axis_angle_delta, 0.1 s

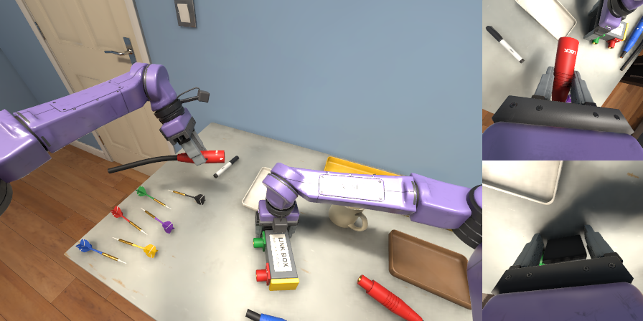R 477 -103 14, 0 0 -100, -1 -100 0, 78. L 604 96 197, -16 -43 -89, -98 0 18, 34. Base. Camera 178 -1 561, 74 -2 -67, -3 -100 0

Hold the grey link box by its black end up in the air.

right position: 0.2 -0.2 -0.1; rotation: -0.22 0.00 0.97 2.1; gripper: 7.2
left position: -0.1 0.0 0.0; rotation: 0.85 0.27 -0.45 0.5; gripper: 2.4
base: 0.0 0.0 0.0
